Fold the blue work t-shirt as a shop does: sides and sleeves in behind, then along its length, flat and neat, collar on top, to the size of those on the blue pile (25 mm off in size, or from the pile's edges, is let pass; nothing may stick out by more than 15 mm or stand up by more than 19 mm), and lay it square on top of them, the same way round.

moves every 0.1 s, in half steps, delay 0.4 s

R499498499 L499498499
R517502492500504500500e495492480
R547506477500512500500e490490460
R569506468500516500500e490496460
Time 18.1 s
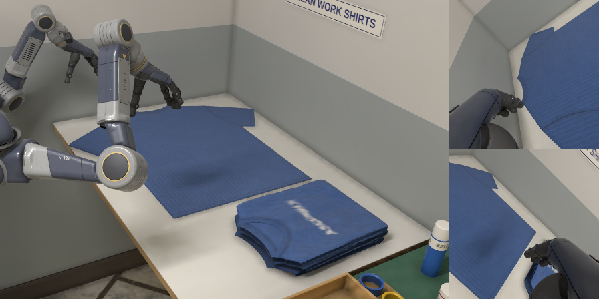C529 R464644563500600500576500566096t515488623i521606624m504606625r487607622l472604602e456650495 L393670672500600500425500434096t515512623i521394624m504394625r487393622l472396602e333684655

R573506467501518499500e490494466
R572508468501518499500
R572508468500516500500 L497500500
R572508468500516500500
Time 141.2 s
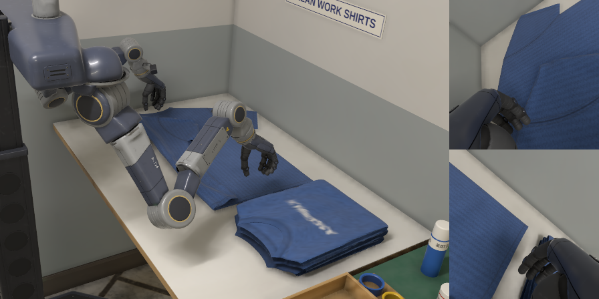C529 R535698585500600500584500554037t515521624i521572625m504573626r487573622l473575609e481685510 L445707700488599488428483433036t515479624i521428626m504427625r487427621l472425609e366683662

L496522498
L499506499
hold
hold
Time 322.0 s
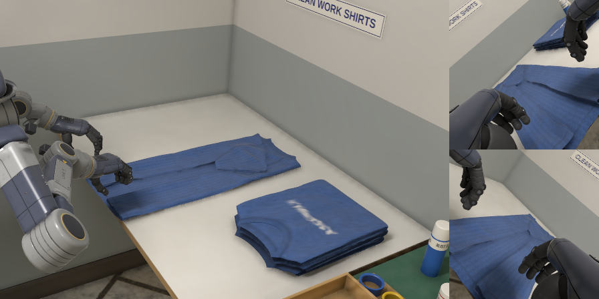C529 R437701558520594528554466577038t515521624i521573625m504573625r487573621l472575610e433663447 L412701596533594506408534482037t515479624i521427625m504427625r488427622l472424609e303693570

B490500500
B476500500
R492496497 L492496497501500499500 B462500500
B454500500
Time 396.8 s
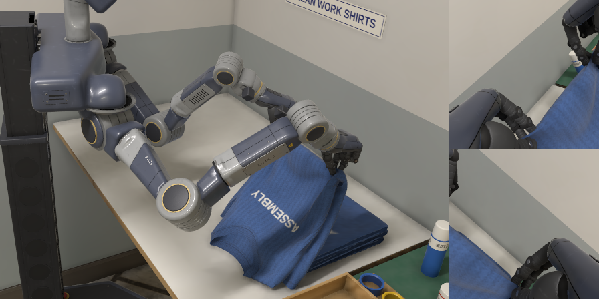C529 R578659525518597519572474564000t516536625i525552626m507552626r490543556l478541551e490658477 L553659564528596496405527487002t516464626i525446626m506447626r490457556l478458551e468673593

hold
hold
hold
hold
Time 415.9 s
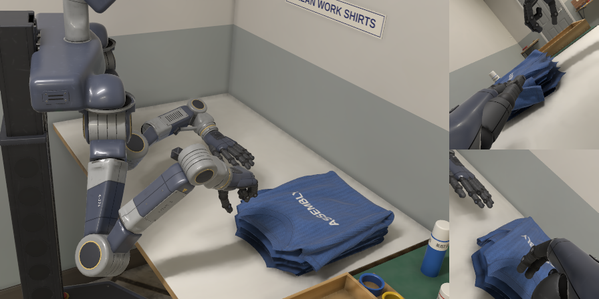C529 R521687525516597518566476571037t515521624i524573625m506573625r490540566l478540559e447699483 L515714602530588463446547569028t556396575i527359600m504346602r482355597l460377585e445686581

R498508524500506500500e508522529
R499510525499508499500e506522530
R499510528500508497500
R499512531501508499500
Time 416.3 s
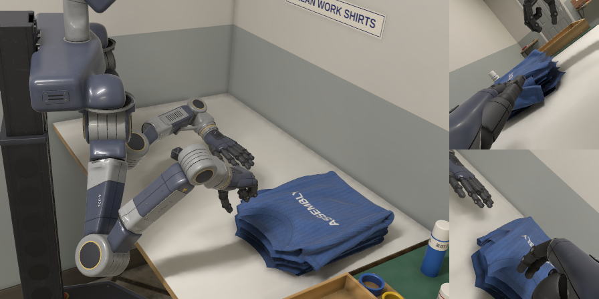C529 R521688526516597518566476571037t515521624i524573625m506573625r490540566l478540559e447700483 L515714602529588463446547569028t556396575i527359600m504346602r482355597l460377585e445686581

R499516531500510500500
R499518531500510500500
R502518531501510499500
R502520531500510497500
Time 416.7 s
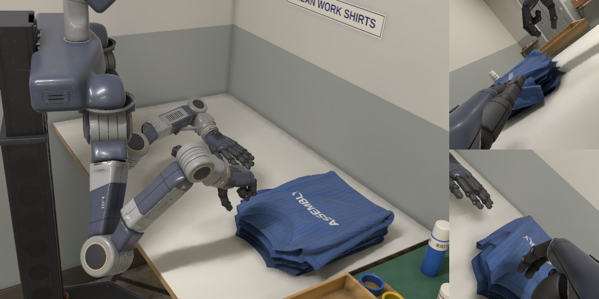C529 R521690531518597517570475567037t515521624i524573625m506573625r490540566l478540559e447705489 L515714602529588463446547569028t556396575i527359600m504346602r482355597l460377585e445686581

R501520530499510499500
R503520527500510500500
R502524526501512499500e486524558
R501526524501512499500e482528580
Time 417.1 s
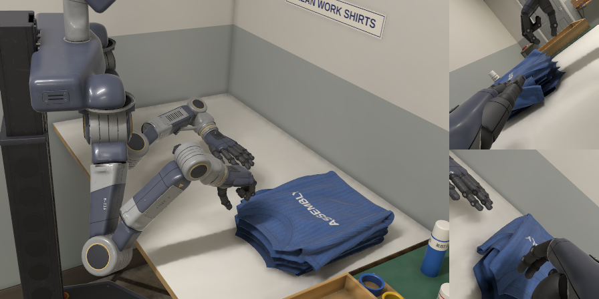C529 R522694538519597516575475562037t515521624i524573625m506573625r490540566l478540559e446709496 L515714602529588463446547569028t556396575i527359600m504346602r482355597l460377585e445686581

R501524524499512499500e483524587
R501524521499512499500e482518586
R502522517500510500500e482512572
R505520514500510500500
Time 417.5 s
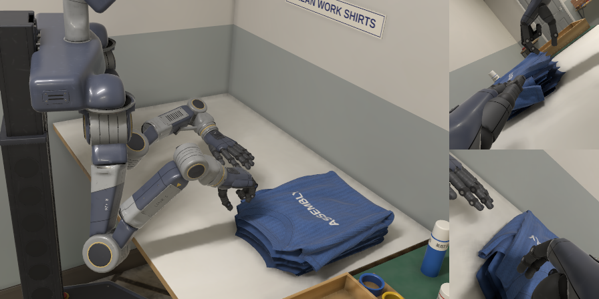C529 R523699544521597515579474555037t515521624i524573625m506573625r490540566l478540559e443714506 L515714602529588463446547569028t556396575i527359600m504346602r482355597l460377585e445686581

R510516510
R510510510
R505504506
hold
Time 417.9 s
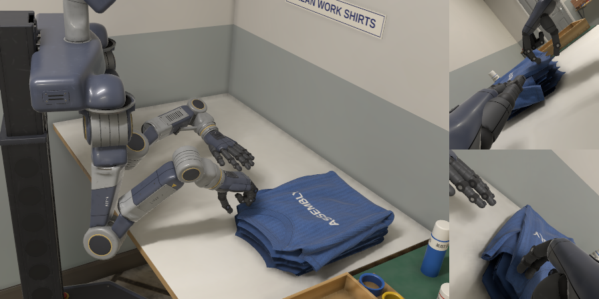C529 R523705548522597513584474548037t515521624i524573625m506573625r490540566l478540559e439718524 L515714602529588463446547569028t556396575i527359600m504346602r482355597l460377585e445686581

Rm500501500
hold
R499500501t500504500i500497500m500496500
Ri500496500
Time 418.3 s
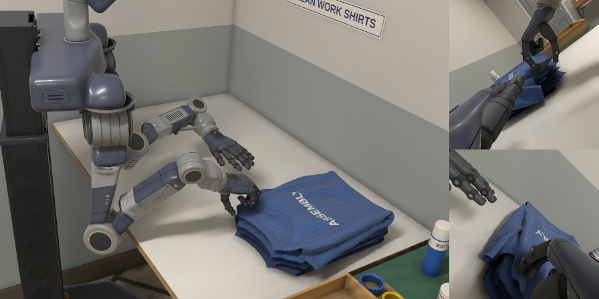C529 R526707550523597512585474546037t515521624i524573625m506572625r490540566l478540559e438718528 L515714602529588463446547569028t556396575i527359600m504346602r482355597l460377585e445686581

R499500501t500504500i500496500m500496500
R500500503t500504500i500496500m500495500
R500502503t500499500i500496500m500495500
R500502503i500495500m500495500
Ri500495500m500495500
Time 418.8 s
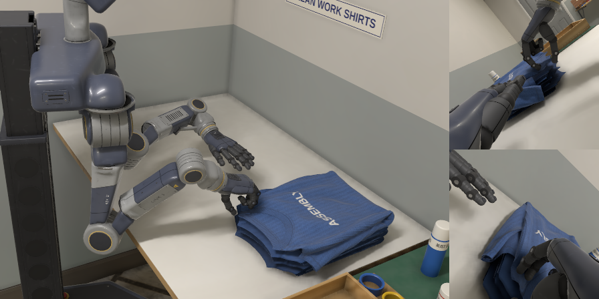C529 R526708550523597512585474546032t515523624i524570625m506570625r490540566l478540559e438718528 L515714602529588463446547569028t556396575i527359600m504346602r482355597l460377585e445686581

R500504503t500501500i500494500m500495500
Ri500494500m500494500
Rt500502500i500493500m500494500
R500506503i500492499m500494499
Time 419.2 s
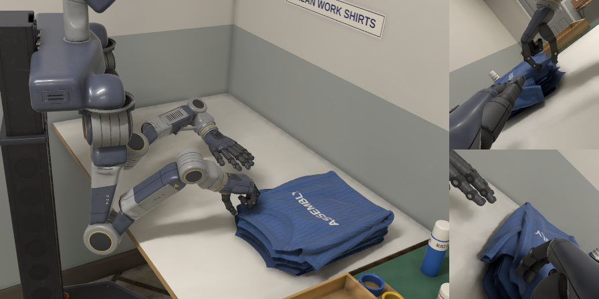C529 R526707550523596512585474546030t515522625i524567626m506566625r490540566l478540559e438718527 L515714602529588463446547569028t556396575i527359600m504346602r482355597l460377585e445686581

Rt500507499i499494498m500496498
R500508503t501521496i498489496m499491496r500500498l501500499
Rt503535489i497483493m499486493r500500497l501500497
R501508501t505544483i496478491m499483491
Rm499487493r500500497
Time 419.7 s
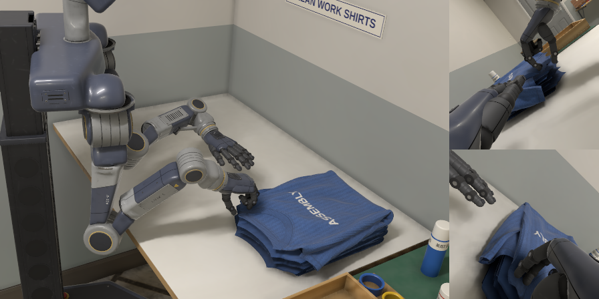C529 R526707551524596513585473546028t515519625i525563627m506562626r490540566l478540559e438718527 L515714602529588463446547569028t556396575i527359600m504346602r482355597l460377585e445686581

R501508501t502518491i497486495m499492497r500500497l500500498
Rt502514493l500501498
Rt502515493i498485495m500495499r500500497l501501498
Rt503517491i498483493m500494498r500500497l500501498 L500500500
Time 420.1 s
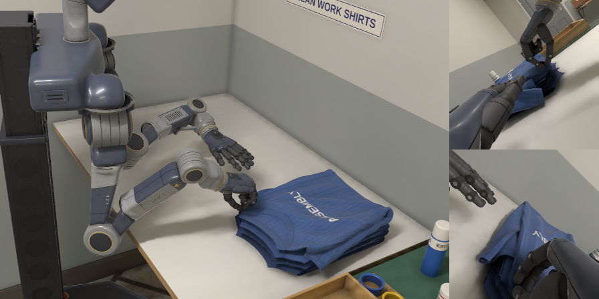C529 R527708551524596513585473546000t517545618i523553622m506548620r490540563l479540557e438718527 L515714602529588463446547569028t556396575i527359600m504346602r482355597l460377585e445686581

Rt503518490l500501498
Rt503518491i494483493m500494498r500501498l500500498
Rt503519490m500494498l500501498
Rt499489506i500504501m501509507r500500508l500498507
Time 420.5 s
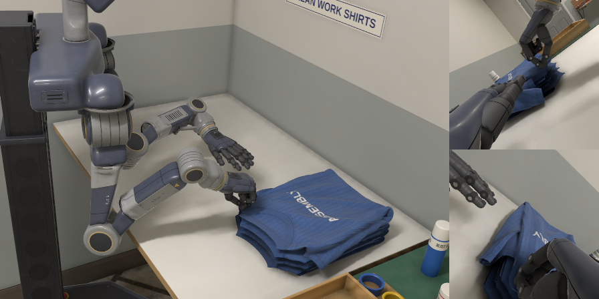C529 R526707551524596513585473546000t516548618i522552624m505543618r490540560l479540554e438718527 L515714602529588463446547569028t556396575i527359600m504346602r482355597l460377585e445686581

Rt499492506m501507507
Rt499493505
Rt498496504
R501500501500500500500t498497503
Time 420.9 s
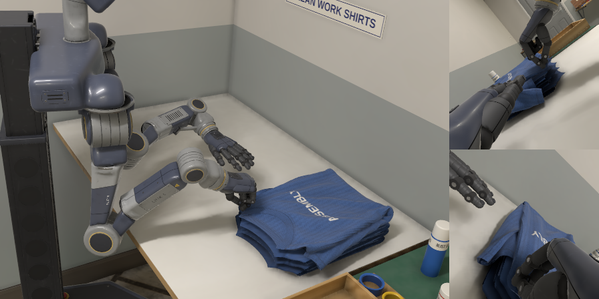C529 R527707551524596513585473546000t516549619i524550625m505540618r491541558l479541552e439718526 L515714602529588463446547569028t556396575i527359600m504346602r482355597l460377585e445686581

Rt498498502
Rt498498501
Rt499506497i498492498m500498499r500500499l500500499
Rt501519489i496485494m499492495r500500497l501500497
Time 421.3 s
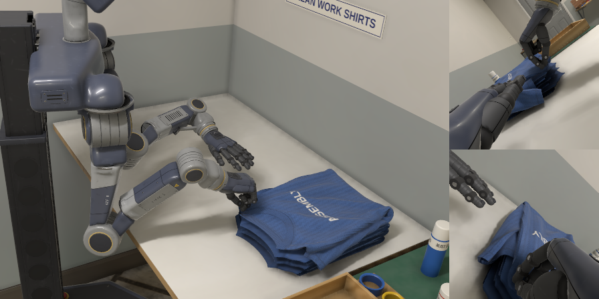C529 R526707551524596513585473546000t517548622i524555625m505542622r491540566l478539559e439718526 L515714602529588463446547569028t556396575i527359600m504346602r482355597l460377585e445686581

Rt503531480i495479490m498486490
Rr500500497
R497502500t504527482m499491493r500500497l501501498
Rt505527483m499492495l501500498
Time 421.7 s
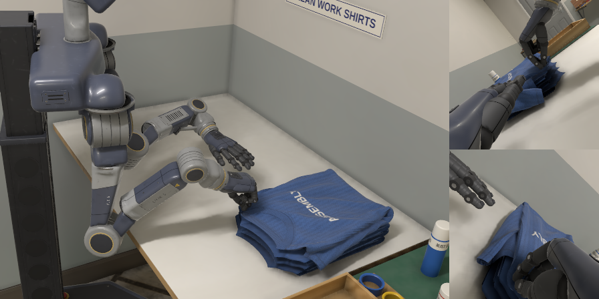C529 R527707551524596513585473546000t517549623i525557626m506544623r491540566l478539559e439718526 L515714602529588463446547569028t556396575i527359600m504346602r482355597l460377585e445686581

Rt505526483l500500498
R500496500499502501500t503514492i500486494m500502500r499500500l501500500
R501492501497504503500t501488501i502503499m501517504r499500502l500500503
R501492501498504504500t500469504i502514500m501533506r500500504
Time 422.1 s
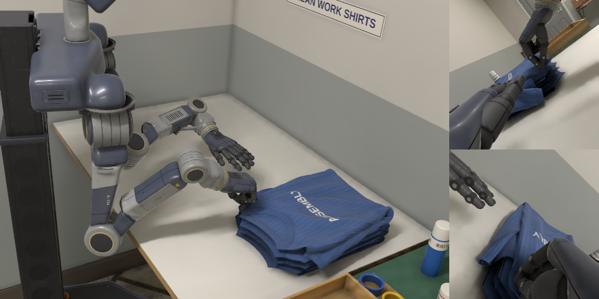C529 R527707551524596513585473546000t515553621i521556626m505538619r491540562l479539556e439718526 L515714602529588463446547569028t556396575i527359600m504346602r482355597l460377585e445686581

R500492503500504503500i501513500r500501503l500500503
R499494501499506501500t498474503i500513500m501522504r500500502
R497496503499506501500i500506500m500508500r500500502l500500502
R497498503497504503500
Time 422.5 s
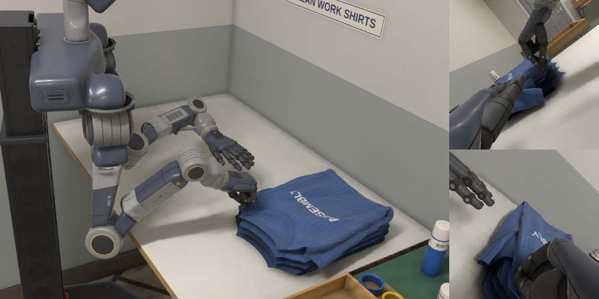C529 R527706551523597512586474545000t516552620i523557625m505541619r490540562l479539556e440718522 L515714602529588463446547569028t556396575i527359600m504346602r482355597l460377585e445686581

R499498501498504504500t500499500m500502500
R499500501500504503500
R496500501499506501500
R494500503499506501500
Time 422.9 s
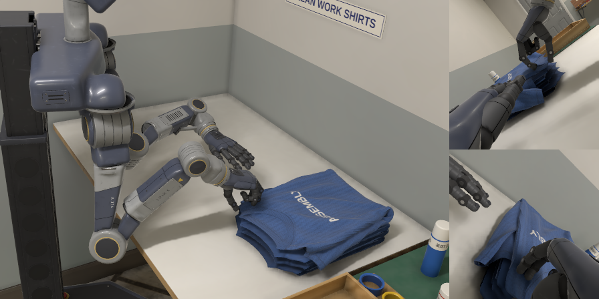C529 R527705551521597510588476542035t515522624i523572625m506571625r490540565l479539559e443717518 L515714602529588463446547569028t556396575i527359600m504346602r482355597l460377585e445686581

R496500501499504501500
R496502501498504504500
R496502501498504504500
R496504501
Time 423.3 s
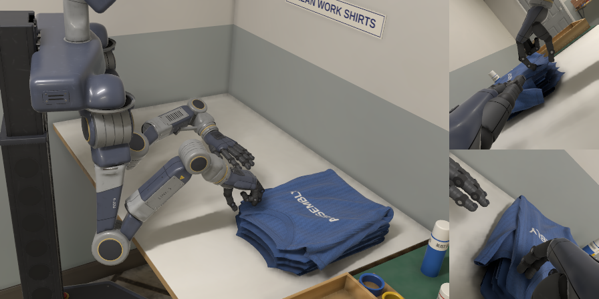C529 R527705551519598508590479539037t515520624i523573625m506573625r490540566l479539560e445716516 L515714602529588463446547569028t556396575i527359600m504346602r482355597l460377585e445686581

R497504503
R499504501
R497506500
R497506500
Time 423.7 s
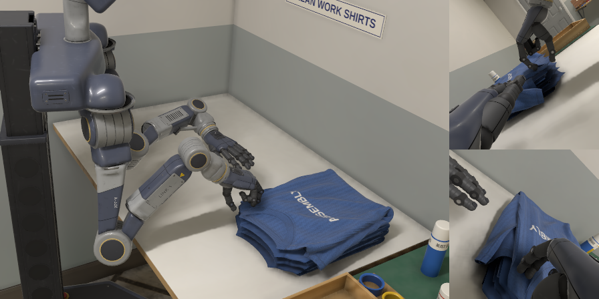C529 R526706551517598507591481536037t515520624i523573625m506573625r490540566l479539560e446716515 L515714602529588463446547569028t556396575i527359600m504346602r482355597l460377585e445686581

R499506501
hold
hold
R499504501500500500500t500504500i500496500m500496500
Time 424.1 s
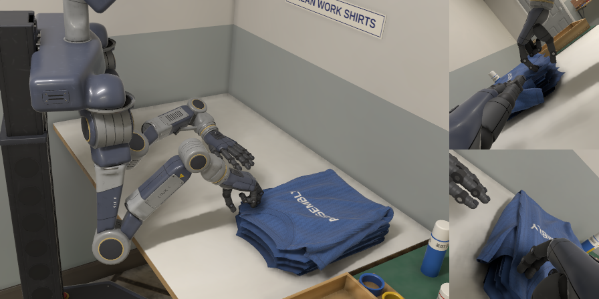C529 R526707552517598507591481536038t515520624i524573625m506573625r490540566l479539560e444717518 L515714602529588463446547569028t556396575i527359600m504346602r482355597l460377585e445686581

R500506503t500505500i500495500
R501506504501500499500i500495500m500496500
R501504504500500497500t500504500i500494500m500495500
R501506504502500496500t500503500i500494500
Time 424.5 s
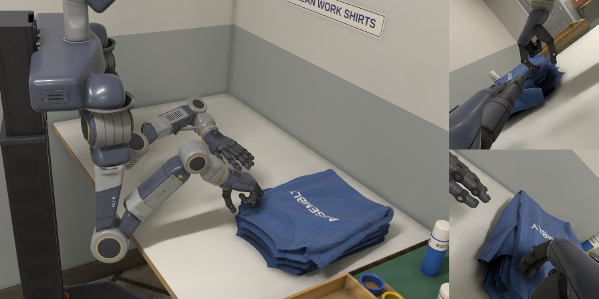C529 R526707552518598507591481536038t515520624i524573625m506573625r490540566l479539560e443717519 L515714602529588463446547569028t556396575i527359600m504346602r482355597l460377585e445686581

R501506504503500494500t500503500i500494500m500496500
R503506503502500493500t500504500i500493499m500495500
R503506503503500489500t500505500i500493499
R503504503506500486500i500493499m500495500e460492606
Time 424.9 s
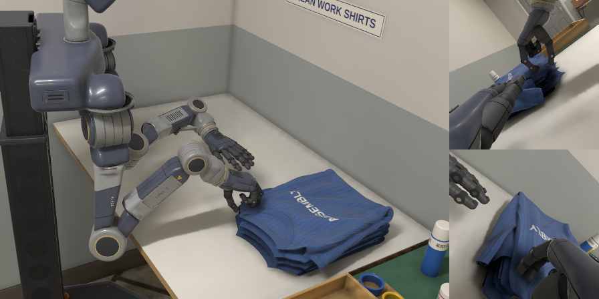C529 R527707552520598508591478535029t515525624i524569626m506569625r490540566l479539560e442717521 L515714602529588463446547569028t556396575i527359600m504346602r482355597l460377585e445686581

R504504502506500486500t500506500i500494500m500495500e464482614
R504504502505500485500t500507500i500495500m500495500
R504504502505500485500t500508499i500495500m500495500
R504504502t500509499i500494500m500494500
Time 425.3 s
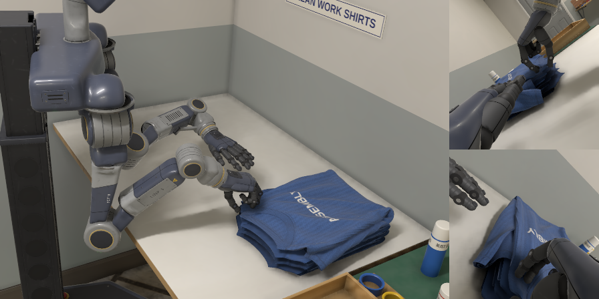C529 R528708553527596510589472535023t515526625i524563626m506565625r490540566l479539560e436718534 L515714602529588463446547569028t556396575i527359600m504346602r482355597l460377585e445686581

R506504500t500509499i500494500m500494500
Rt500509499i499493499m500493499
Rt500509499i499492498m500492499
Rt500510499i499492498m500497499
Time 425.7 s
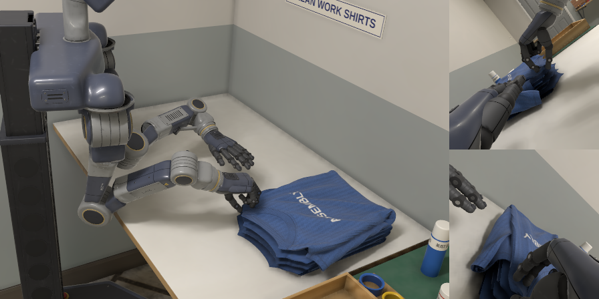C529 R529707553537592514586461533016t515528625i524558626m506560626r490540566l479539560e428714553 L515714602529588463446547569028t556396575i527359600m504346602r482355597l460377585e445686581

Rt500509499i499495499
Rt500510499i499498499m500498498
Rt500512498
hold
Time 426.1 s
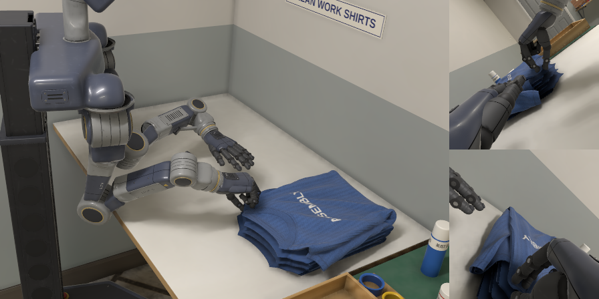C529 R529707553538591515585459533007t515533626i525553626m506556627r490540566l479539560e428714553 L515714602529588463446547569028t556396575i527359600m504346602r482355597l460377585e445686581

Rt501513496i498494498m499494498
Rt502528489i496486495m499487494r500500498l500500498
Rt505540479i494480491m498481490r500500497
Rt506543476i493478490m498481489l501500497
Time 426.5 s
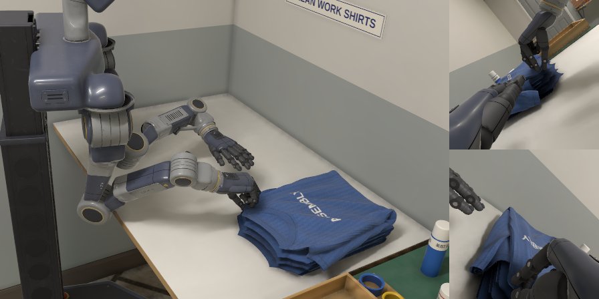C529 R529707553538591515585459533003t515536626i524551626m507556626r490540566l479539560e428714553 L515714602529588463446547569028t556396575i527359600m504346602r482355597l460377585e445686581

Rr500500497
Rr500500497l501501497
Rr500500497
R500506500r500500497l500500498
R500502500r500500497l500500498
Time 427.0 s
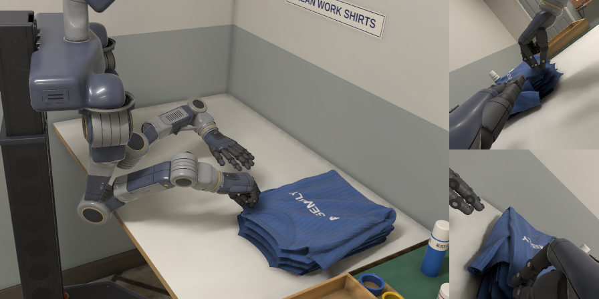C529 R530707553538591515585459533000t514539625i524551626m507553625r490540564l479539558e428714553 L515714602529588463446547569028t556396575i527359600m504346602r482355597l460377585e445686581

R500496500499500501500l500500498
R499490499498500504500r500501498l500501498
R499484499498500504500t506538480i494481491m498484491r499501498l500501498
R499482499498500504500t504531486i495485493m498488493
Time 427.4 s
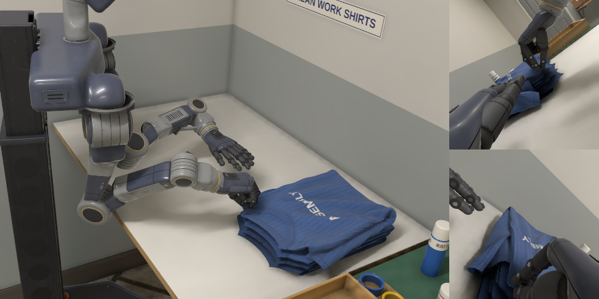C529 R530707553538591515585459533000t514540625i524550626m507553625r491540560l479540555e428714553 L515714602529588463446547569028t556396575i527359600m504346602r482355597l460377585e445686581

R499482499498498504500t503522491i497488495m499492496r500501498l500501498
R499480499498498504500i496489496r500501499
R499480499498498504500r500502499l500501499
R501480499498498504500
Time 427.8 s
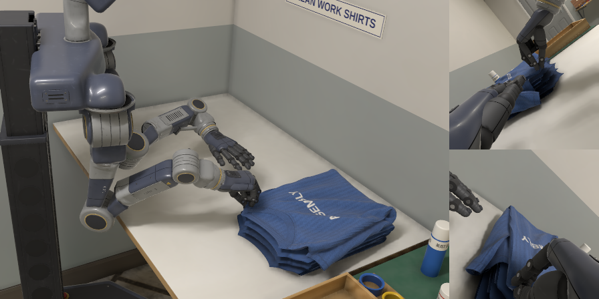C529 R530705553536592514586462533000t514540625i524550626m507553625r490541558l479541552e432716546 L515714602529588463446547569028t556396575i527359600m504346602r482355597l460377585e445686581

R503478497498498504500
R503478497498498504500
R503480497498498504500t504521492
R503482497498498504500
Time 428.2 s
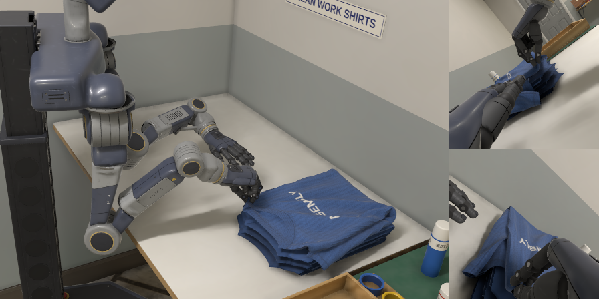C529 R530701552533594513587465535000t514541625i525550626m506552625r490542556l478542550e439718524 L515714602529588463446547569028t556396575i527359600m504346602r482355597l460377585e445686581

R503484497
R503486497499500501500
R501488499500500503500
hold
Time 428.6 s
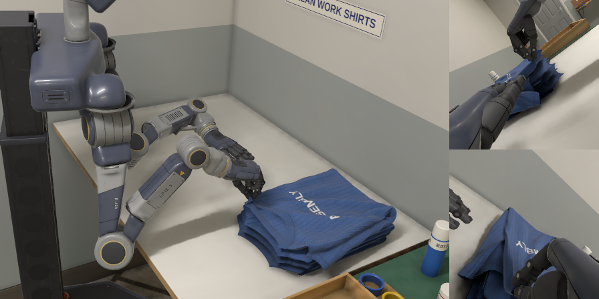C529 R531697552529595512588469537000t513541625i525550626m506552625r490543556l478542550e449713508 L515714602529588463446547569028t556396575i527359600m504346602r482355597l460377585e445686581

hold
hold
R497498500 L497508500500500503500
L499518499501500507500
